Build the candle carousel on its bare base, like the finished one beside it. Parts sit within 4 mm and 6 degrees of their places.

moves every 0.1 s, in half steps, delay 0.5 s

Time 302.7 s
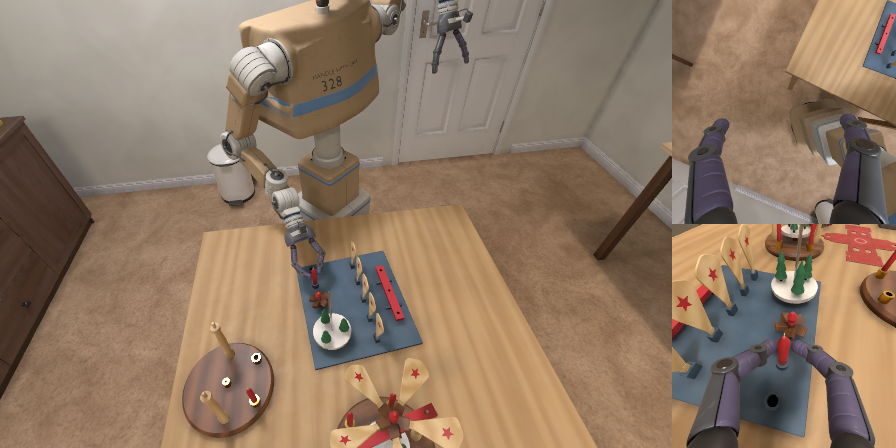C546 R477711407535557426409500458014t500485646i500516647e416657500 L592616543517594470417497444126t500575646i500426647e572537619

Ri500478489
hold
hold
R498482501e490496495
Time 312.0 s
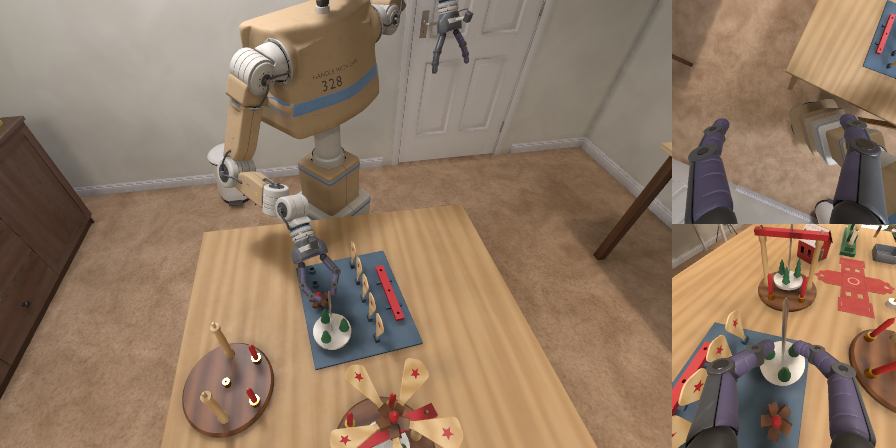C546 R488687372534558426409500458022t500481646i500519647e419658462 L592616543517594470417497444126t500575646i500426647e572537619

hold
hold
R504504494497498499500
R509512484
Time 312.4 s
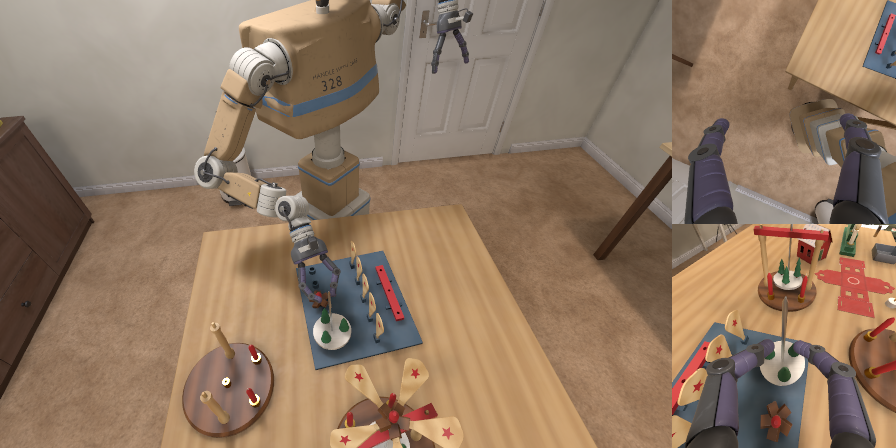C546 R488687372534558426409500458022t500481646i500519647e410649450 L592616543517594470417497444126t500575646i500426647e572537619

R510514481
R509510486t500505500i500495500e515502490
R505506490
R502504493t500505500i500494500
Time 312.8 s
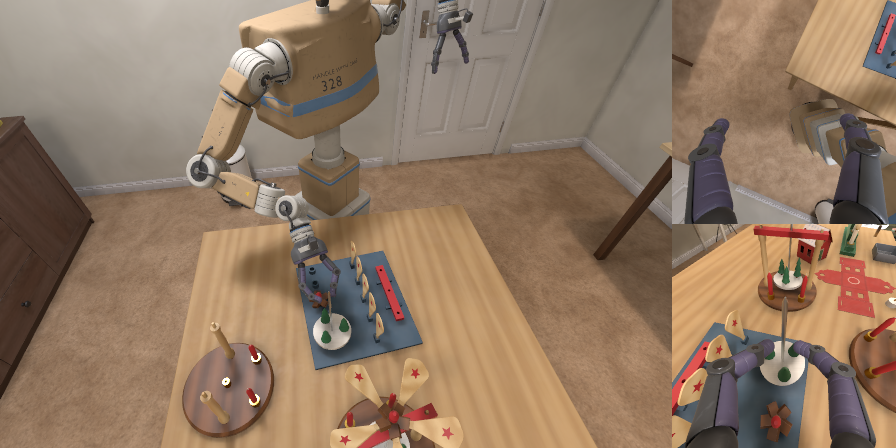C546 R488687372534558426409500458022t500481646i500519647e408645446 L592616543517594470417497444126t500575646i500426647e572537619

R501502497t500505500i500494500
R500498500t500505500i500494500
Rt500505500i500494500
Rt500505500i500494500
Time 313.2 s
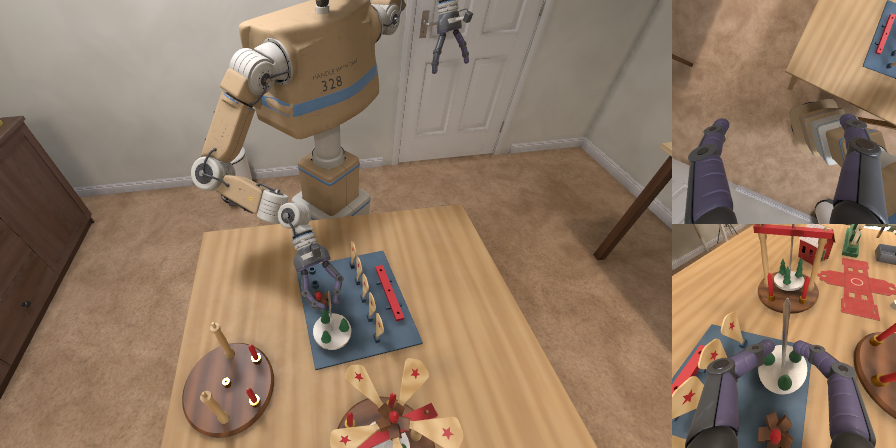C546 R490691368535557426410500457020t500482646i500518647e412647445 L592616543517594470417497444126t500575646i500426647e572537619

Rt500502499i500495498
Rt500506496i500489494
Rt500510494i500483490
Rt500512494i500483491
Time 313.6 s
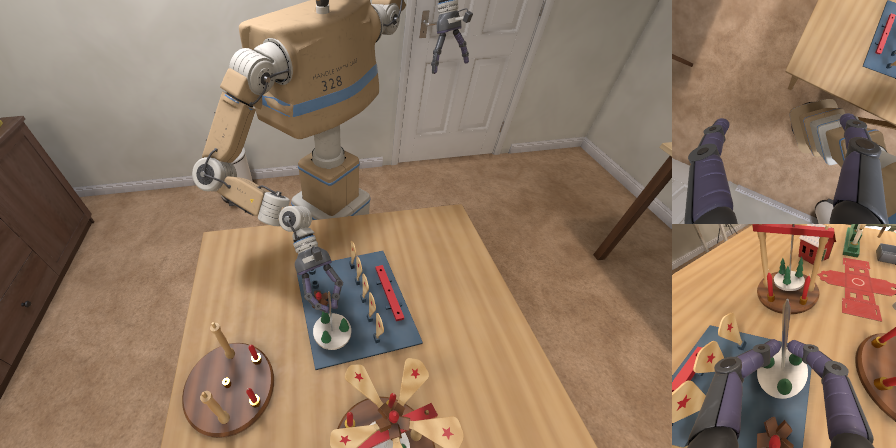C546 R491692367535557426410500457005t500489646i500511647e412647445 L592616543517594470417497444126t500575646i500426647e572537619

hold
hold
R499480503
R499462503
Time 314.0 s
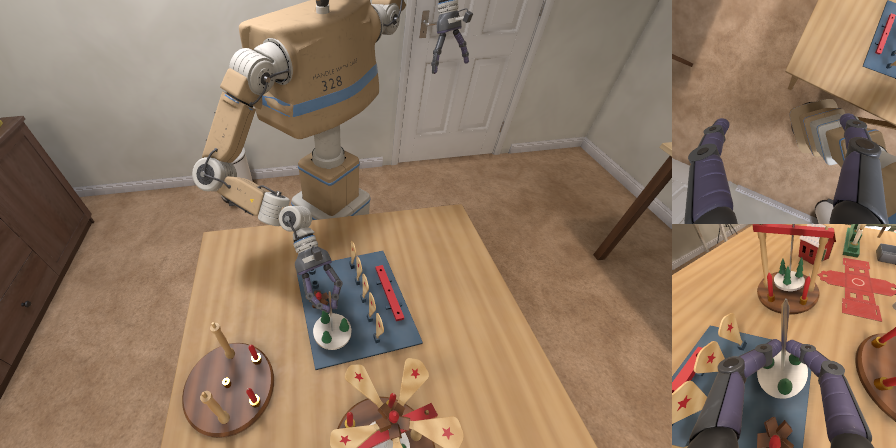C546 R491692367535557426410500457002t500490646i500508647e413647445 L592616543517594470417497444126t500575646i500426647e572536619

R498446501
R498436501
R493430498e487480483
R488430496e493490492
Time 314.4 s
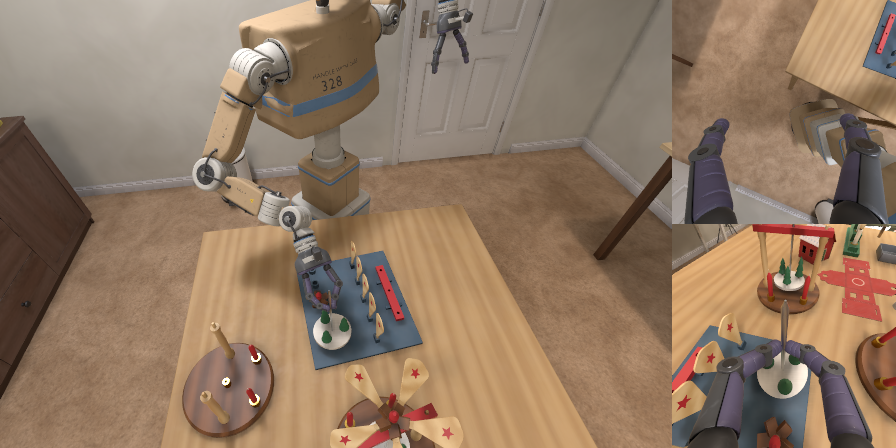C546 R491692367535557426410500457000t500491645i500508646e413647445 L592616543517594470417497444126t500575646i500426647e572536619

R477440490e500506506
R466456485500502500500e504516516
R453470477500504500500e503516520
R439478470500504500500e502514521
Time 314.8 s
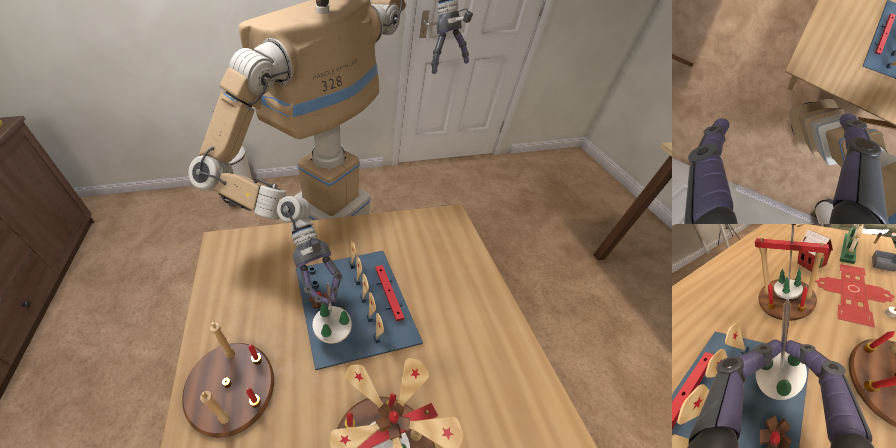C546 R491682367535557426410500457000t500491645i500508646e411645443 L592616543517594470417497444126t500575646i500426647e572536619

R424486465500504500500e488502513
R417492461500504500500e474486504
R412492455500504500500e468476500
R409492453500506500500e469474497
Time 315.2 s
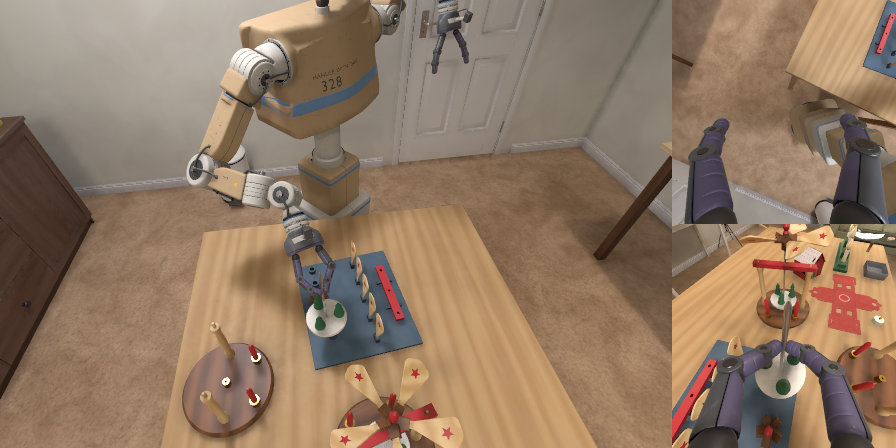C546 R486670364535557425409500458000t500491645i500508646e409645444 L592616543517594470417497444126t500575646i500426647e572537619

R407492454e471474496
R410490455498504501500e474474495
R407488454498506501500
R411488457
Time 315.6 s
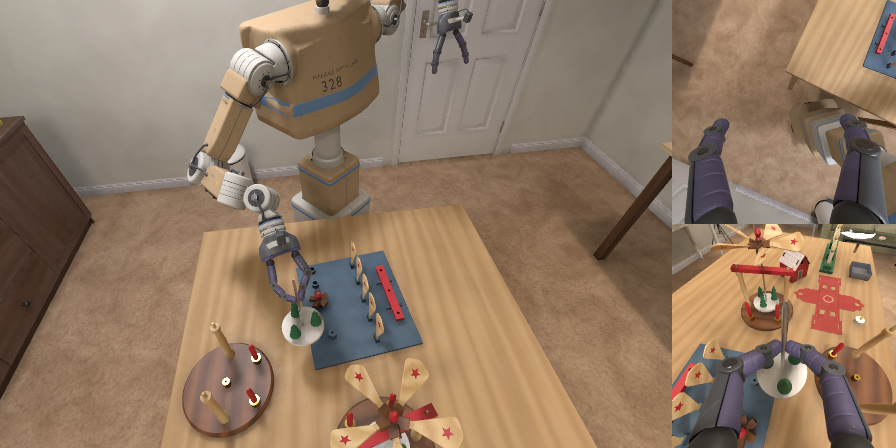C546 R471667357533557425408500460000t500491645i500508646e407645447 L592616543517594470417497444126t500575646i500426647e572537619

R417490461501504502500
R424492465501504502500
R439498470500504500500
R451508478498504501500
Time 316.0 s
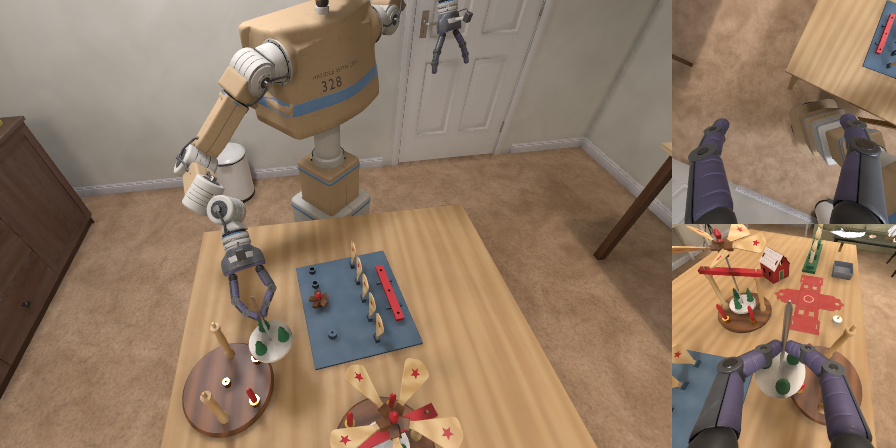C546 R452666346531557424407500463000t500491645i500508646e400639446 L592616543517594470417497444126t500575646i500426647e572537619

R467520487498504501500
R480530493e501500497
R490542497
R496550501
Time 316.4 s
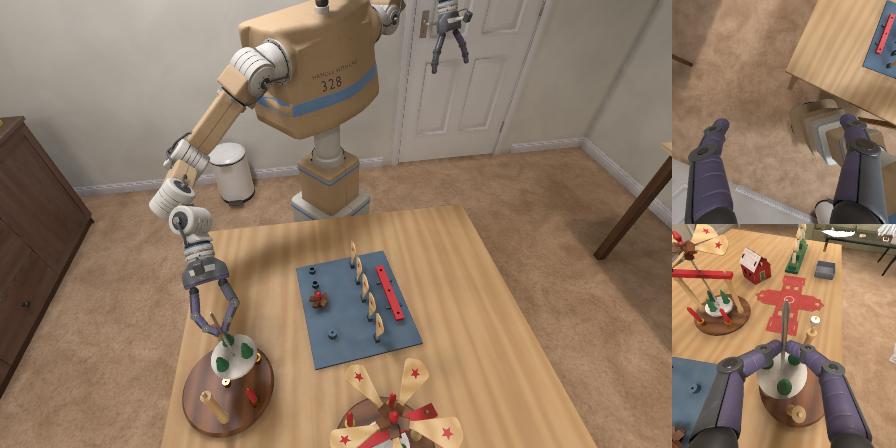C546 R434665337529557423406500465000t500491645i500508646e397634444 L592616543517594470417497444126t500575646i500426647e572537619

R499548503
R500538504
R501518504
hold
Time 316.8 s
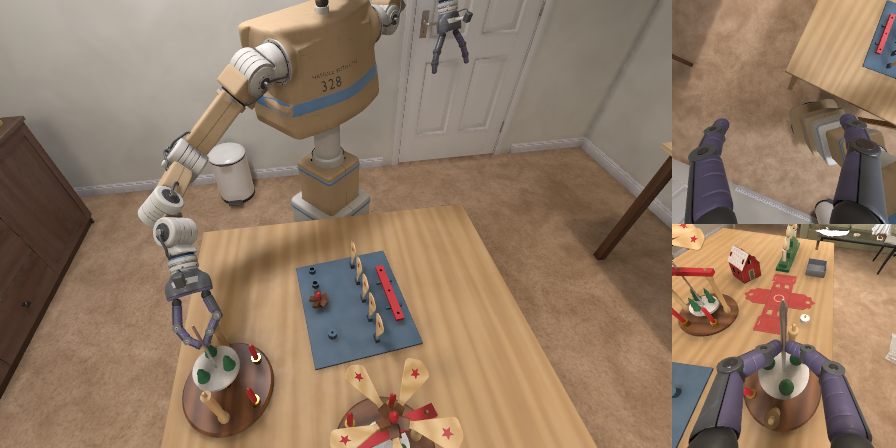C546 R426670333527557422406500467000t500491645i500508646e397633442 L592616543517594470417497444126t500575646i500426647e572537619

hold
hold
hold
hold
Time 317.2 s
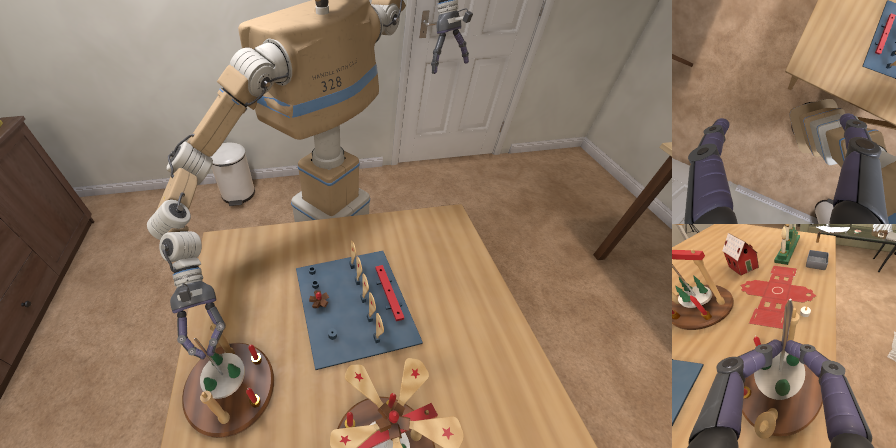C546 R425680333527557422405500467000t500491645i500508646e400636443 L592616543517594470417497444126t500575646i500426647e572537619

R500494504
hold
hold
hold
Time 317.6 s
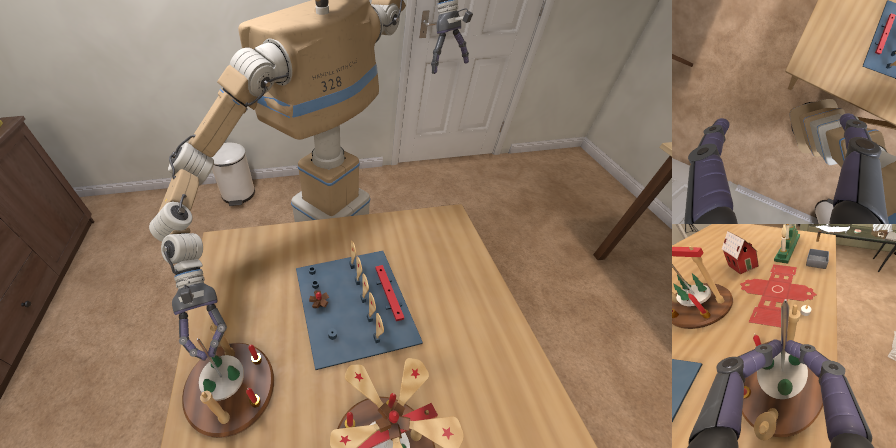C546 R425681333527557422405500467000t500491645i500508646e400636443 L592616543517594470417497444126t500575646i500426647e572537619

hold
hold
hold
hold
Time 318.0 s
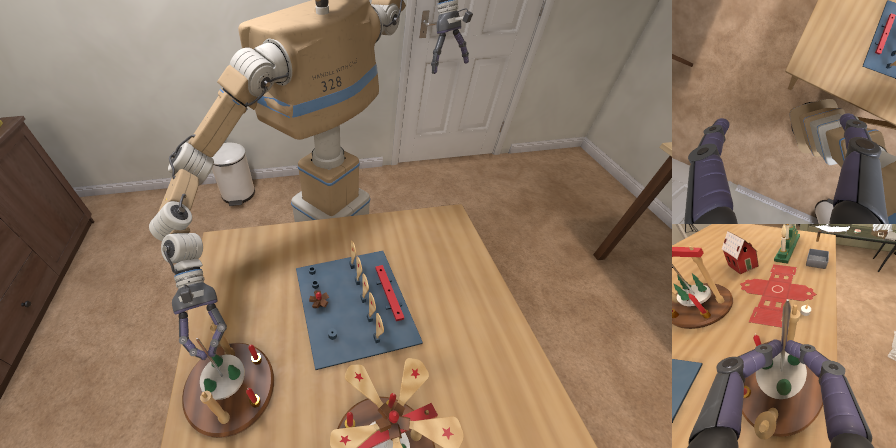C546 R425681333527557422405500467000t500491645i500508646e400636443 L592616543517594470417497444126t500575646i500426647e572537619

hold
hold
hold
hold
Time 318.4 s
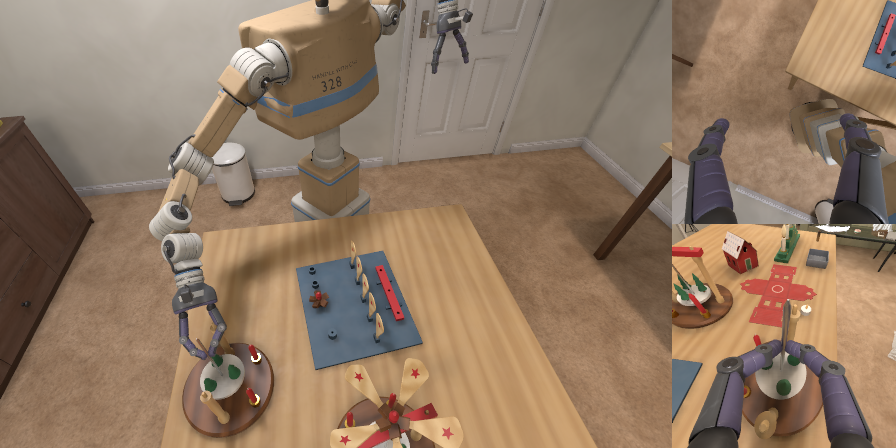C546 R425681333527557422405500467000t500491645i500508646e400636443 L592616543517594470417497444126t500575646i500426647e572537619

hold
R500498504
R500502504500502500500
R500504504500504500500i500485493
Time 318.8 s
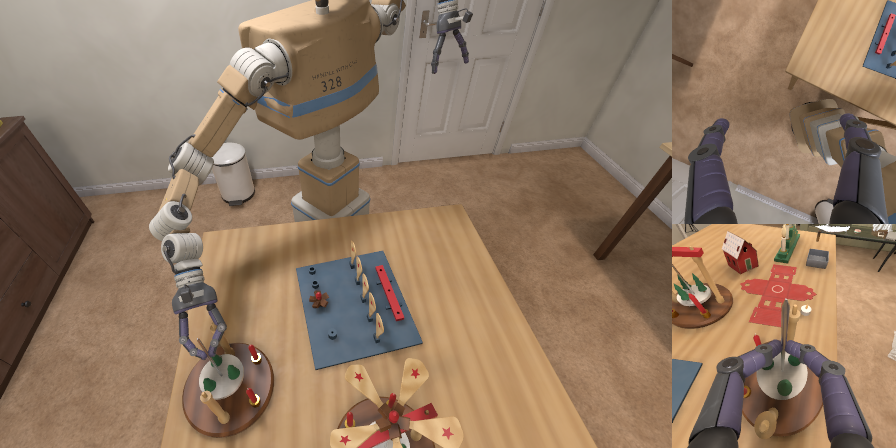C546 R425681333527557422405500467000t500491645i500508646e400636443 L592616543517594470417497444126t500575646i500426647e572537619

R500504504
R500502504500502500500
R499500503
R499498503
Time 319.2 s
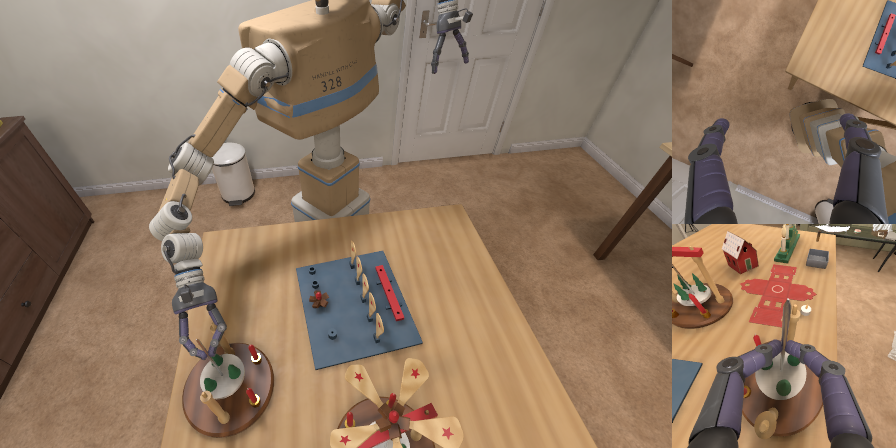C546 R425681333527557422405500467000t500491645i500508646e400636443 L592616543517594470417497444126t500575646i500426647e572537619

R499498503
R499498503
R501498504
R501500504
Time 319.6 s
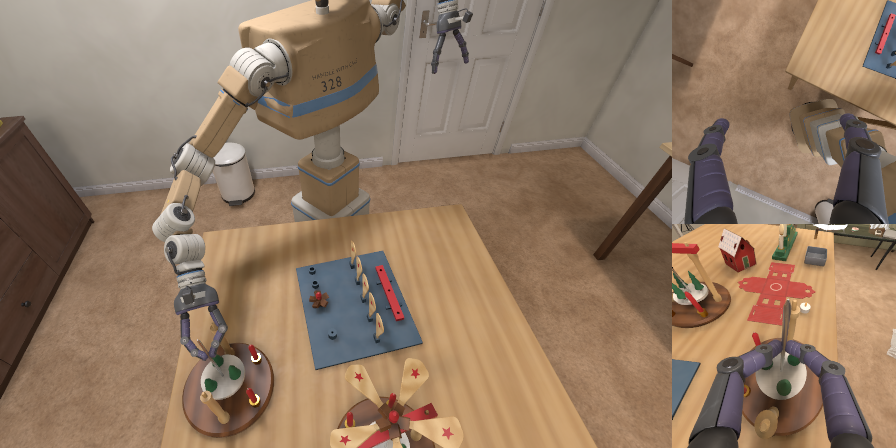C546 R425683334525557422405500469000t500491645i500508646e400638444 L592616543517594470417497444126t500575646i500426647e572537619

R501502502
R499504503
R499506503
R501508502
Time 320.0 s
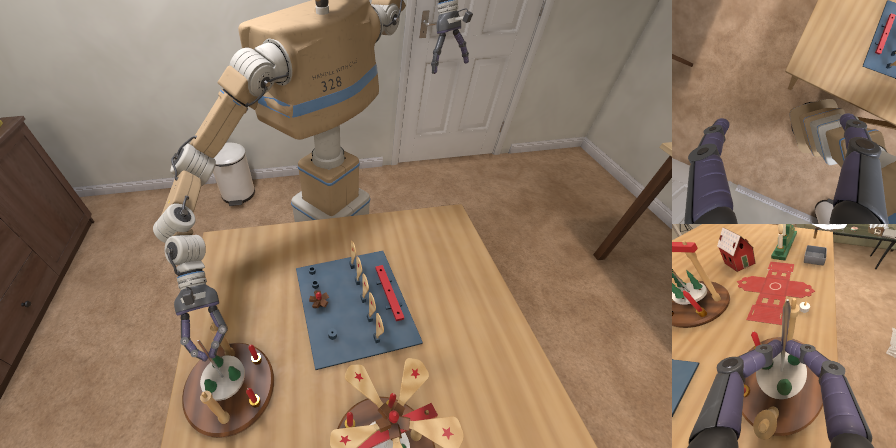C546 R425684333525557422405500470000t500491645i500508646e401638444 L592616543517594470417497444126t500575646i500426647e572537619

R503508501
R501506502
R501506502
R501504502
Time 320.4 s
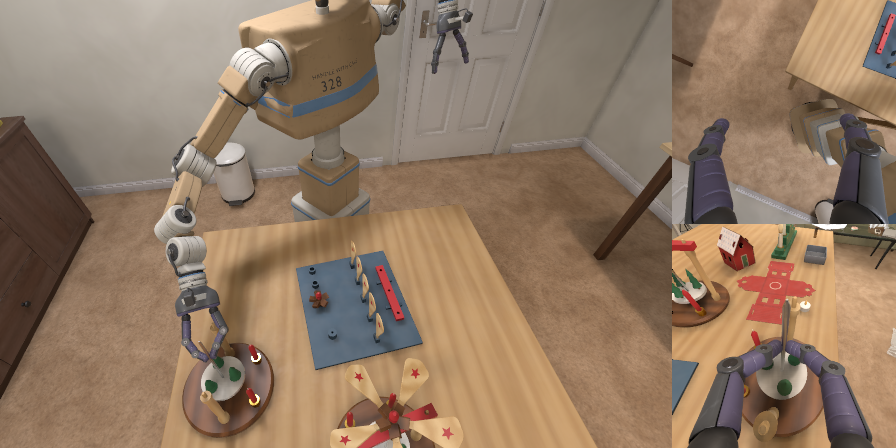C546 R425685333525557422405500470000t500491645i500508646e401638444 L592616543517594470417497444126t500575646i500426647e572537619

R499502503
R500500504
hold
R499496503
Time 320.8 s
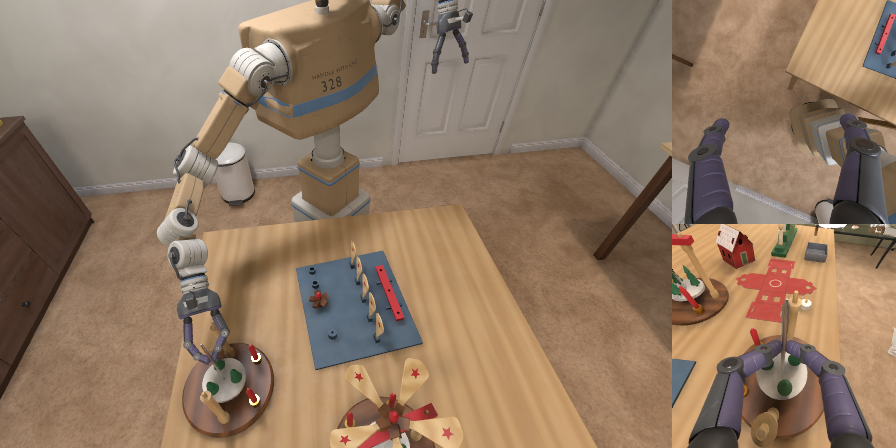C546 R425688333525557422405500470001t500491645i500508646e402639443 L592616543517594470417497444126t500575646i500426647e572537619

hold
hold
hold
hold
